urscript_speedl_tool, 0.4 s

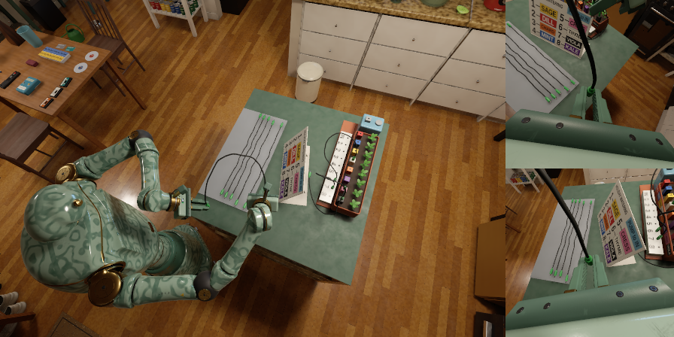R -28 897 317, 8 70 71, 100 -1 -10, 13. L -269 897 261, 70 70 9, 13 -1 -99, 13. Base. Camera 2093, -8 90 42, 100 9 0

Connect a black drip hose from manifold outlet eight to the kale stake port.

speedl(in_tool([0.000, 0.000, 0.000, 0.00, 0.00, 0.00]), a=5) # right
rq_move(255) # right
speedl(in_tool([0.000, 0.000, 0.000, 0.00, 0.00, 0.00]), a=5) # left
rq_move(255) # left
set_base([0.016, -0.148, 0.273])
